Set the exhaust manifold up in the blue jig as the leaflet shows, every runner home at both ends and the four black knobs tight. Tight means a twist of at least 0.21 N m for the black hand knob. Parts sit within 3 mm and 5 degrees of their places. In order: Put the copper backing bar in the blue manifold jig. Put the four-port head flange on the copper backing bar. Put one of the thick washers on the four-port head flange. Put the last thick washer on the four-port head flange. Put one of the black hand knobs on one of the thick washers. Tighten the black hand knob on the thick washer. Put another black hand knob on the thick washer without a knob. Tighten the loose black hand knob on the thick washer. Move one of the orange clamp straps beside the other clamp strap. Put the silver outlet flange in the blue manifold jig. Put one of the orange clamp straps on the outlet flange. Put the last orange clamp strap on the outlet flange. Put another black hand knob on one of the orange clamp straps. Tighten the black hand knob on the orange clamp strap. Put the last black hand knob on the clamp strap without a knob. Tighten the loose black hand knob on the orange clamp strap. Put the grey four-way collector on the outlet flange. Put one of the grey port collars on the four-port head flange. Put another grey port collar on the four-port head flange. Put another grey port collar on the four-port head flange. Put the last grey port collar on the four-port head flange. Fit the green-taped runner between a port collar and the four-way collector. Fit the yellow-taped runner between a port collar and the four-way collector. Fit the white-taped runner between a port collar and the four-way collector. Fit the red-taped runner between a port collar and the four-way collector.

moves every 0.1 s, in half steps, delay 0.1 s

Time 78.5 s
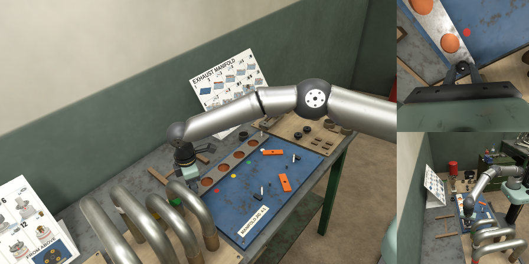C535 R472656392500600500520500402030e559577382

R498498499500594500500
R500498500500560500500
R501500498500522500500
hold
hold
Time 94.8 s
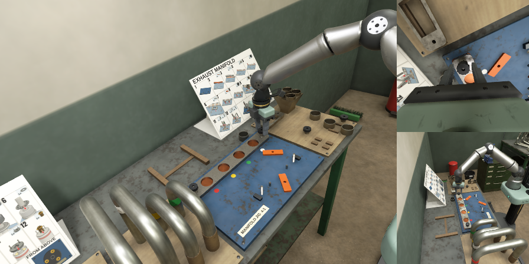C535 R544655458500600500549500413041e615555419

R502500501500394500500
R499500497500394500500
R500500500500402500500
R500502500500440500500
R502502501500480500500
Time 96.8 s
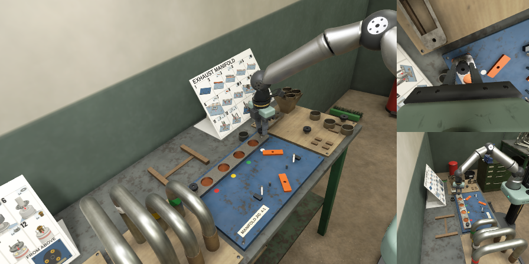C535 R544656458500600500534500406030e614555419

R501500503500608500500
R501500503500608500500
R501500503500608500500
R501500503500606500500
R502500504500606500500
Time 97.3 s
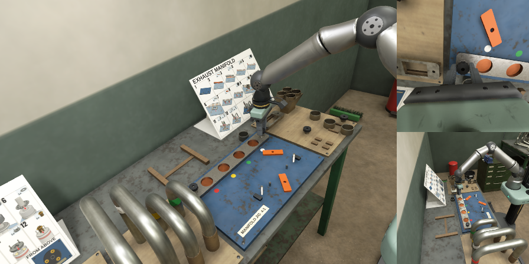C535 R544656458500600500437500423030e608551413

R502500504500606500500e481492485
R502500504500608500500
R502500504500608500500
R502500504500606500500
R504500505500606500500
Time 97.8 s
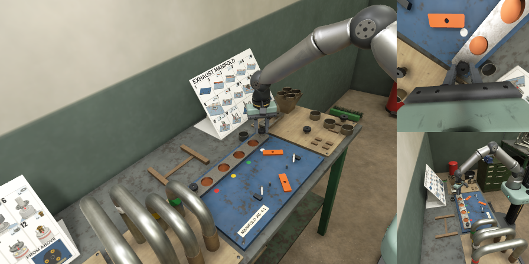C535 R544656457500600500401500514030e601548408

R504500505500608500500
R504500505500608500500
R505500503501608498500
R505500503501606498500e477500480
R505500503499606497500
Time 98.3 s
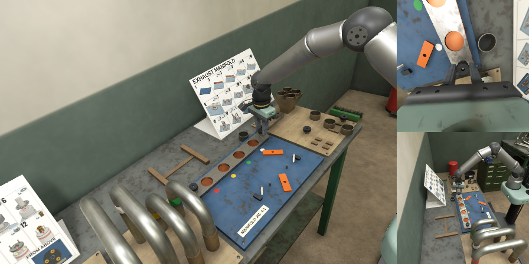C535 R544656458499600500461500592030e594547401

R505500503499600497500
R505500503499562497500
hold
hold
R503500502500500500500
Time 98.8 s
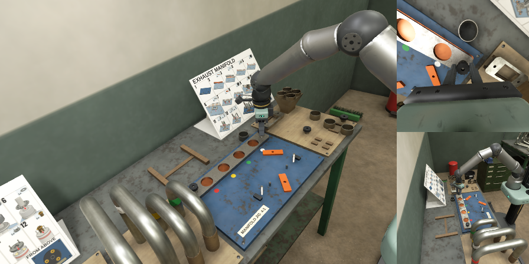C535 R544656458499600500518500598030e589547397

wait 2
R505500503500498500515
R505500503500498500511
R501500498500492500500
R499500497500454500500
R500500500500414500500
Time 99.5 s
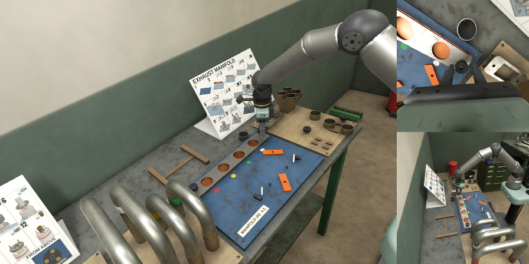C535 R544656458499600500515500599041e590547397

R501500503500396500500
R498500499500394500500
R498500499500394500500e529502526
R500500500500392500500
R501500503500392500500
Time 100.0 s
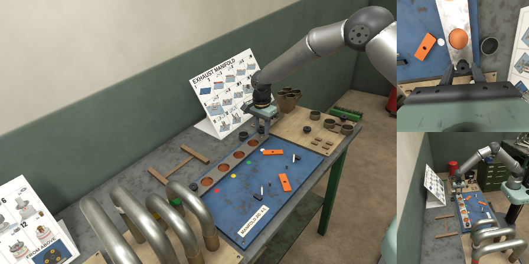C535 R544656458500600500430500571041e596547403

R500500500500394500500
R500500500500394500500
R500500500500394500500e527510525
R498500499500394500500
R500500500500394500500
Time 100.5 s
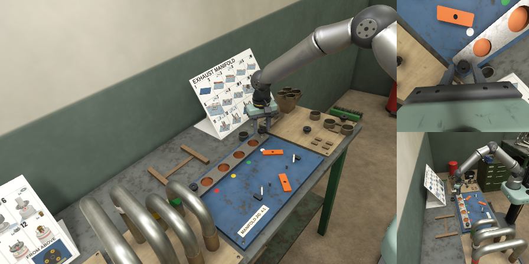C535 R544655458500600500403500476041e603549409

R498502499500394500500
R498502499500394500500
R500500500500394500500e527514525
R500500500500394500500
R500500500500394500500
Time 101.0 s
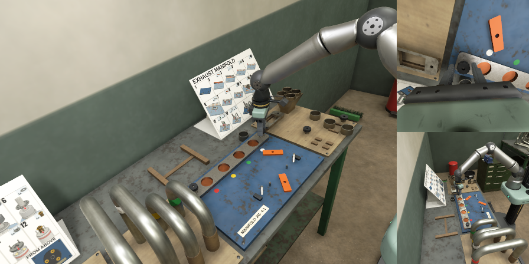C535 R544656458500600500470500405041e610552415

R499500497500394500500
R501500498500394500500
R502500501500394500500e527522525
R500500500500394500500
R500500500500392500500
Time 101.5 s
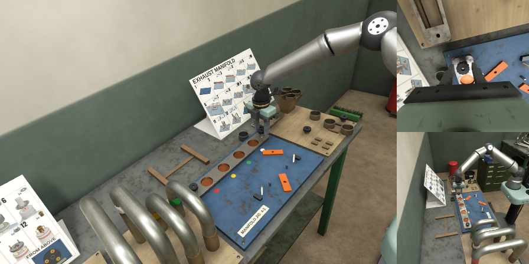C535 R544656458501600500565500424041e616557421

R499500497500392500500
R502502501499402502500
R502502501499440502500
R500502500500480500500
hold
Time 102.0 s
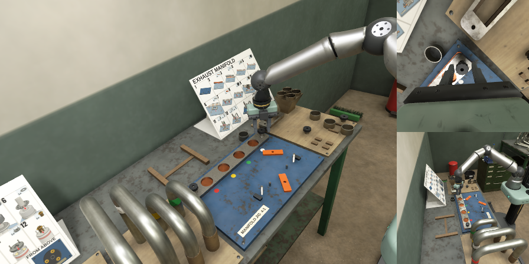C535 R544656458500600500600500502041e621562426

hold
R500500500500500500460
R500500500500500500460
R503500499500500500471
hold
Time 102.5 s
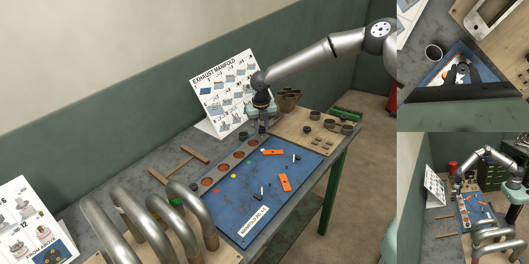C535 R544656458500600500600500504028e621562425

R503500499500508500500
R502500501500546500500e496494495
R502500501500586500500
R502500501500604500500
R502500501500608500500
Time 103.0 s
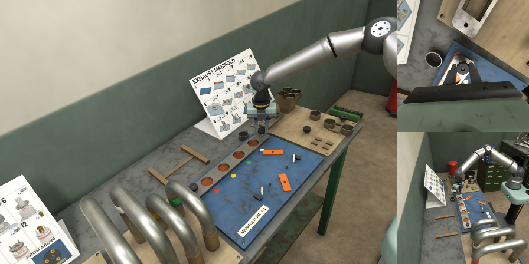C535 R544656458500600500595500470028e619560424

R502500501500608500500e481480481
R502500501500608500500
R501500503500608500500
R501500503500606500500
R501500503498606499500e479486481
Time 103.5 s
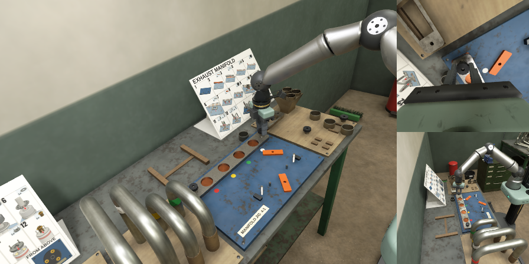C535 R544656458500600500523500403028e613554418

R501500503498608499500
R501500503498608499500
R501500503500606500500
R502498504500606500500e480492482
R502498504500608500500
